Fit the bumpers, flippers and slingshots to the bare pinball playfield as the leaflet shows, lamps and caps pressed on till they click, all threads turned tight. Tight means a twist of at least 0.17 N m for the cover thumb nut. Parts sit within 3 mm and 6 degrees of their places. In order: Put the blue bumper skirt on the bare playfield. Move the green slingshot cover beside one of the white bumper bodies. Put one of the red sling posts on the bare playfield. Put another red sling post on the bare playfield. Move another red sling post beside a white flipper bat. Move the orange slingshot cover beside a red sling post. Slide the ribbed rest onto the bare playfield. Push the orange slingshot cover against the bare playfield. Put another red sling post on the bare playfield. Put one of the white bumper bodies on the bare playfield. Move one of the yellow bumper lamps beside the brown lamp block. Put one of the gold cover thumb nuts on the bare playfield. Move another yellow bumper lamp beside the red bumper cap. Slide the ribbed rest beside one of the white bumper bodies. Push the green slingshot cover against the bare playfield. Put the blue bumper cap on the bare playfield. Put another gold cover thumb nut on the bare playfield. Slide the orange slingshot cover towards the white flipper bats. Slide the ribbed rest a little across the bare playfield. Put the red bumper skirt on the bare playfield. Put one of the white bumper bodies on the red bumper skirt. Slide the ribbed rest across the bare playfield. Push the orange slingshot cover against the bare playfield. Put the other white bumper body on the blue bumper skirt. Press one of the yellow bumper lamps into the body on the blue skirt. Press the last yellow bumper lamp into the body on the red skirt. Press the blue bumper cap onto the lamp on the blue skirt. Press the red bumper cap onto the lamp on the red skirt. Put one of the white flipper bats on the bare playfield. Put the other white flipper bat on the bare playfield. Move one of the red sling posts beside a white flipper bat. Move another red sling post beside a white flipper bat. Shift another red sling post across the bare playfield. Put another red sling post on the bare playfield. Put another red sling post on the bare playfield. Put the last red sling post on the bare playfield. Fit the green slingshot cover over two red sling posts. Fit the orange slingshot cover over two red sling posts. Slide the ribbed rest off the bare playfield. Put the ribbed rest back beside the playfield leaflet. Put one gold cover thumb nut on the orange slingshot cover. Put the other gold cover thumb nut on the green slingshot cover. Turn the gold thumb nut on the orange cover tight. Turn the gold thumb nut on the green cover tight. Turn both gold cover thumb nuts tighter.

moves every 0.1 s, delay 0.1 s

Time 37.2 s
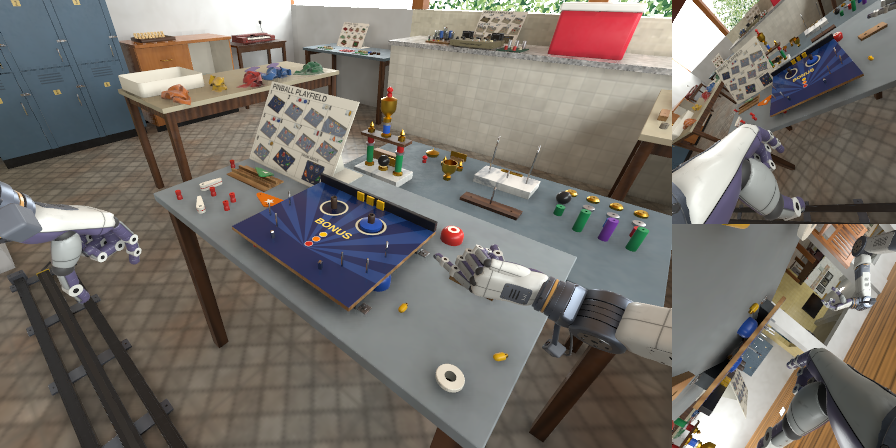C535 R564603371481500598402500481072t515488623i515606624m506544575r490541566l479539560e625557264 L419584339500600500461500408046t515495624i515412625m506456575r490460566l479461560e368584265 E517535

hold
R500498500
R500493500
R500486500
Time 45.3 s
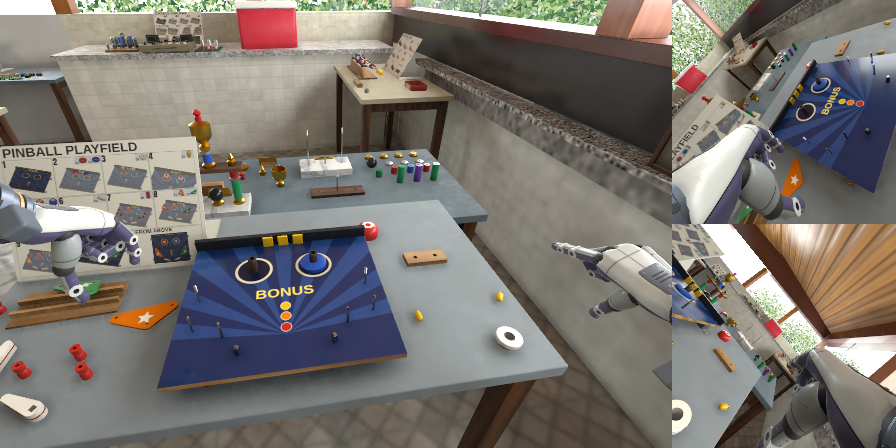C535 R603596343496576564465439571072t515488623i515606624m506544575r490541566l479539560e629597217 L418584339500600500461500408046t515495624i515412625m506456575r490460566l479461560e368584265 E517535

R533500460486510508500e499500469
R530499459487509506500e500497469
R527497459487509505500e500495471
R524496459487509505500e500493473
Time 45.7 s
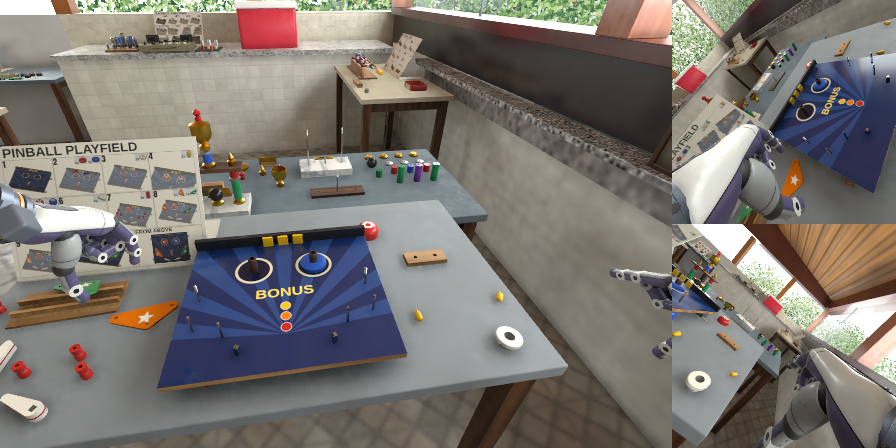C535 R616596326494586551481449584072t515488623i515606624m506544575r490541566l479539560e629596204 L418584339500600500461500408046t515495624i515412625m506456575r490460566l479461560e368584265 E517535

R522494459487509504500e499492474
R519494460488509503500e500490475
R517492461488508502500e500488477
R514492462488508502500e501486479
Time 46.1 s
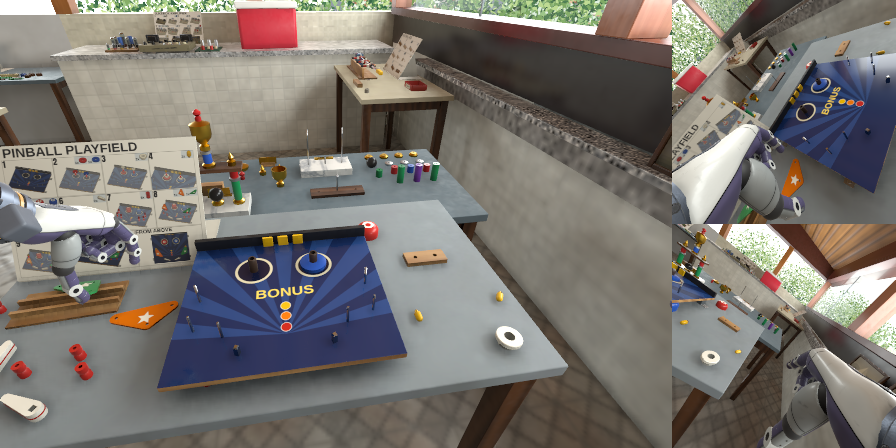C535 R624595310495593537495463593072t515488623i515606624m506544575r490541566l479539560e628593194 L418584339500600500461500408046t515495624i515412625m506456575r490460566l479461560e368584265 E517535

R511491464489507501500e500486481
R508491467489507501500e501486483
R507490469490507500500e501486486
R506490471490506500500e501486487
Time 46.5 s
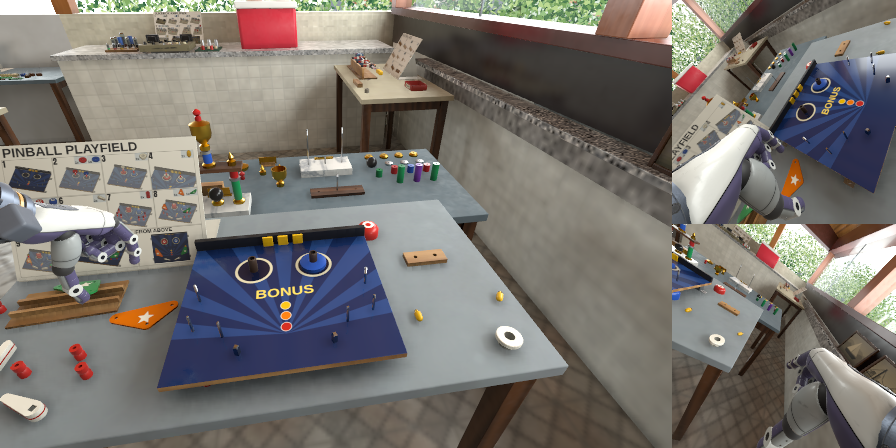C535 R628591293496598522506478597072t515488623i515606624m506544575r490541566l479539560e628588187 L418584339500600500461500408046t515495624i515412625m506456575r490460566l479461560e368584265 E517535

R504491473491506500500e501486488
R503491476492505499500e501486490
R502492478492505499500e501488491
R501492481493504499500e501488493
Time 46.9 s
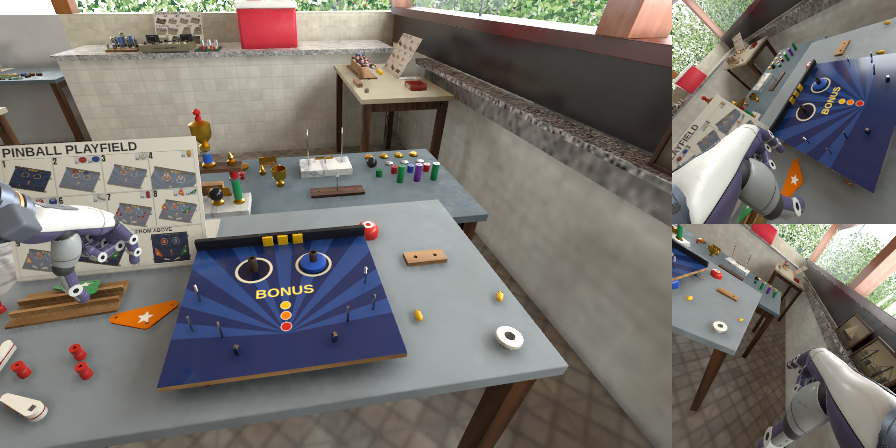C535 R629588284498599512513488598072t515488623i515606624m506544575r490541566l479539560e628584183 L419584339500600500461500408046t515495624i515412625m506456575r490460566l479461560e368584265 E517535

R500493483493504499500e501490493
R500494485494504499500e501491495
R500494487495503499500e501492496
R500496490496502499500e501493497
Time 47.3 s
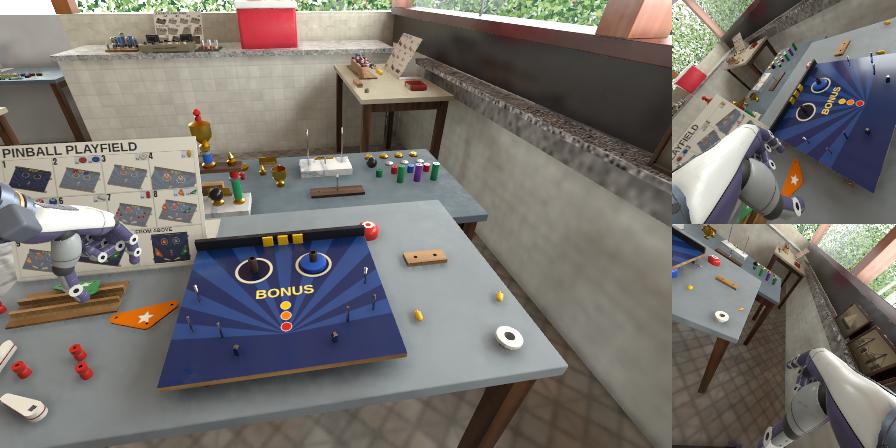C535 R630585277499600504518496598072t515488623i515606624m506544575r490541566l479539560e628580181 L419584339500600500461500408046t515495624i515412625m506456575r490460566l479461560e368584265 E517535

R499496492497502499500e500495496
R499497494e500496499
R500498496499501500500e500498499
hold
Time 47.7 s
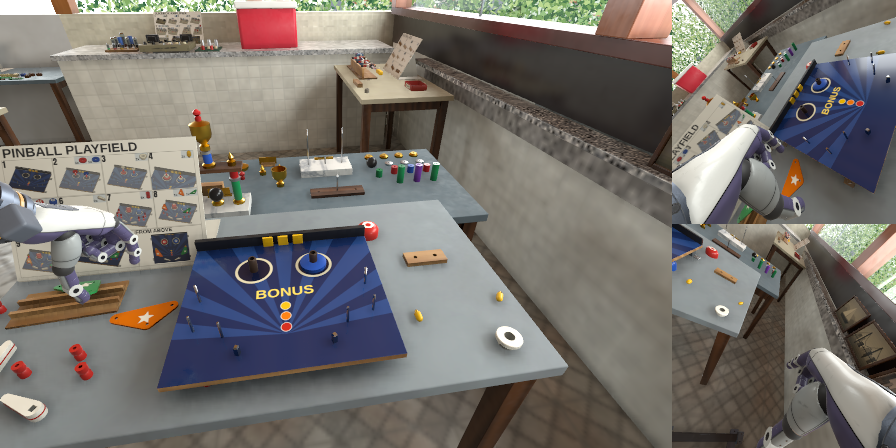C535 R629584274500600501521499598072t515488623i515606624m506544575r490541566l479539560e628579180 L419584339500600500461500408046t515495624i515412625m506456575r490460566l479461560e368584265 E517535

R501500500499500500500
hold
R500500500
hold
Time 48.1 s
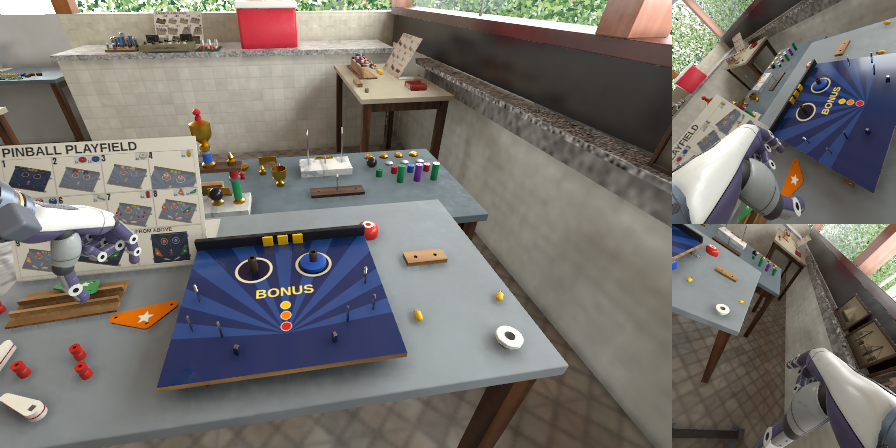C535 R629584274500600500521500598072t515488623i515606624m506544575r490541566l479539560e628578180 L419584339500600500461500408046t515495624i515412625m506456575r490460566l479461560e368584265 E517535

L498500501i500499500
L492500506
L483500512
L470500522500501500500
L459500530
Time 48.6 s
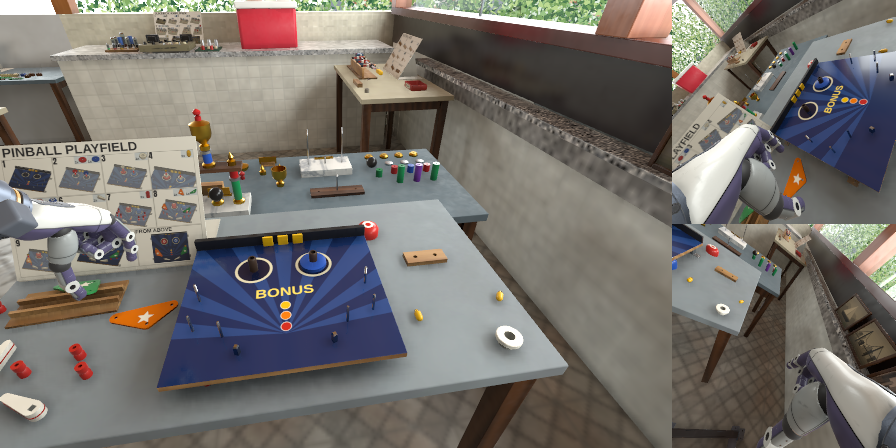C535 R629584274500600500521500598072t515488623i515606624m506544575r490541566l479539560e628578180 L412584344500600500460500408046t515495624i515411625m506456575r490460566l479461560e367583266 E517535

L452500536500501500500
L451500537500501500500
L450500537501502500500
L450500536e497475513
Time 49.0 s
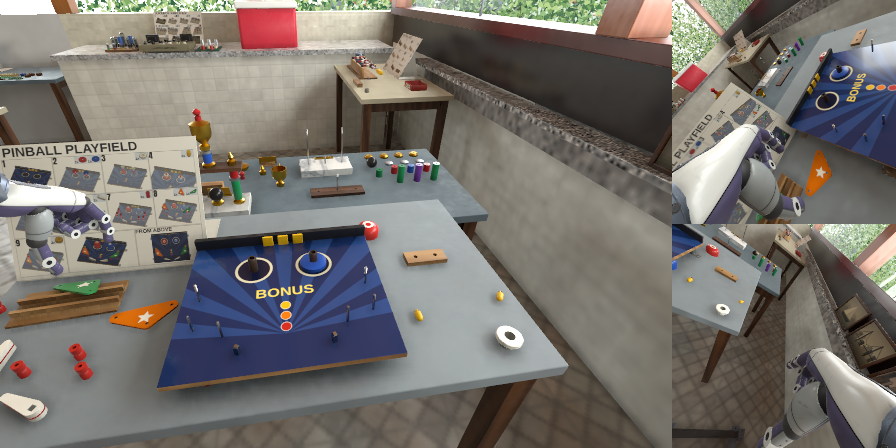C535 R629584274500600500521500598072t515488623i515606624m506544575r490541566l479539560e628578180 L396584357500600499459499409046t515495624i515411625m506456575r490460566l479461560e367578270 E517535

L450501536501501501500e497468514
L450503537500501501500
L452511537500502500500
L455521534
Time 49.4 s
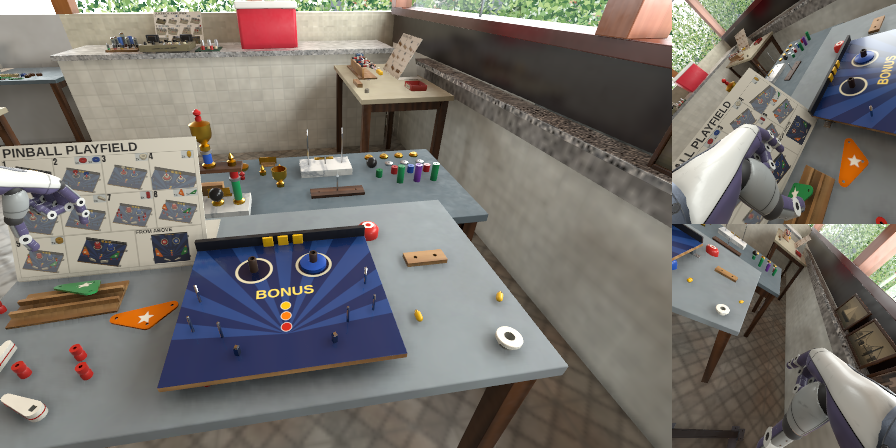C535 R629584274500600500521500598072t515488623i515606624m506544575r490541566l479539560e628578180 L375585373501600499456499410046t515495624i515411625m506456575r490460566l479461560e366564277 E517535

L464536527501501501500
L473547519
L484556511
L492555506
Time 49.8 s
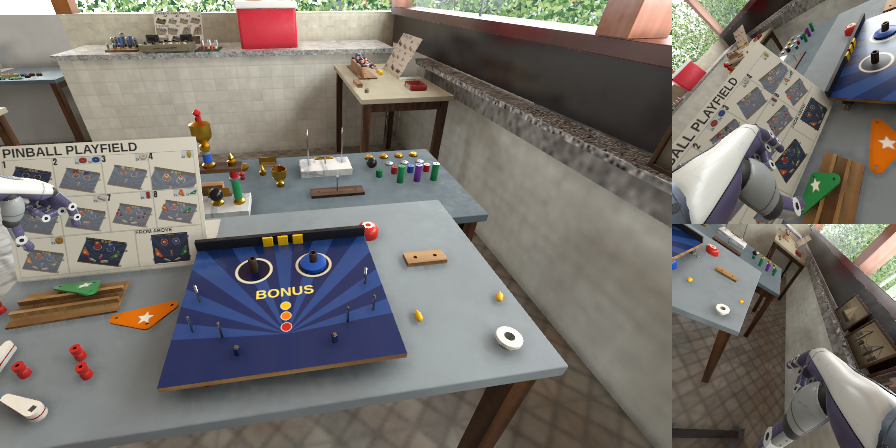C535 R629584274500600500521500598072t515488623i515606624m506544575r490541566l479539560e628578180 L364599381500600499455499411046t515495624i515411625m506456575r490460566l479461560e368554282 E517535

L498546502
L500530500
L501515500
L501505500
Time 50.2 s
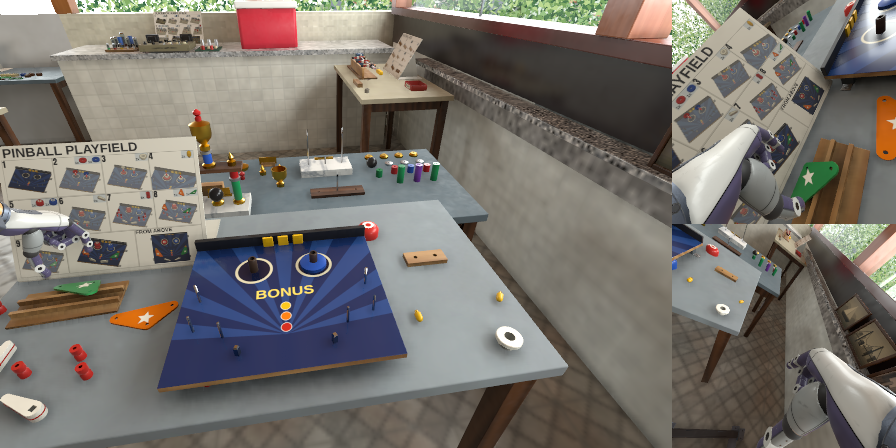C535 R629584274500600500521500598072t515488623i515606624m506544575r490541566l479539560e628578180 L363615382500600500455500410046t515495624i515411625m506456575r490460566l479461560e369553284 E517535

hold
hold
L500501500
L500504501498500500500
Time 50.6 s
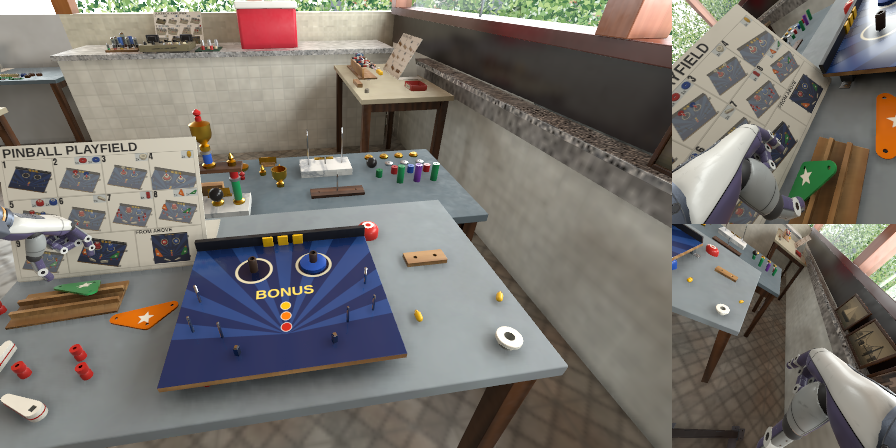C535 R629584274500600500521500598072t515488623i515606624m506544575r490541566l479539560e628578180 L363615382500600500455500410046t515495624i515411625m506456575r490460566l479461560e369553284 E517535

L499507503495500499500
L499513507490500499500
L500521509486501499500
L503522510486501499500e536495554
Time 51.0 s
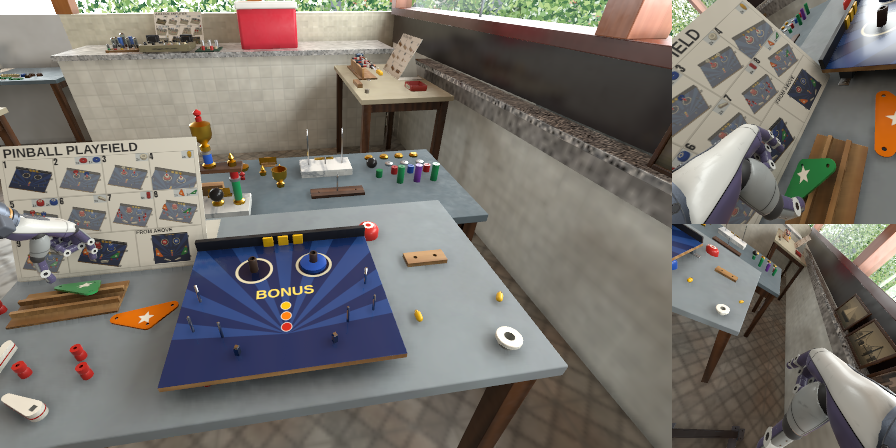C535 R629584274500600500521500598072t515488623i515606624m506544575r490541566l479539560e628578180 L363621384501599486455488412046t515495624i515411625m506456575r490460566l479461560e376548296 E517535

L503514507e525499536
L501504504497500500500
hold
hold
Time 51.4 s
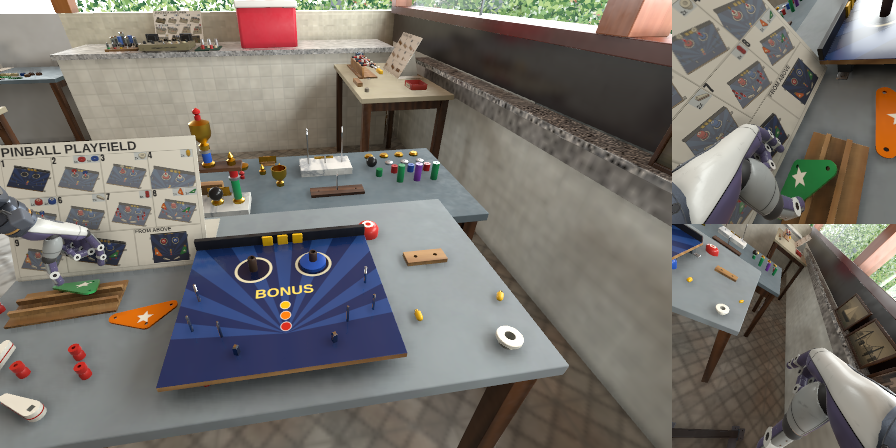C535 R629583274500600500521500598072t515488623i515606624m506544575r490541566l479539560e628578180 L363623385501598481454483413046t515495624i515411625m506456575r490460566l479461560e383547306 E517535

hold
hold
L500492497497500500500
L499484494495501500500
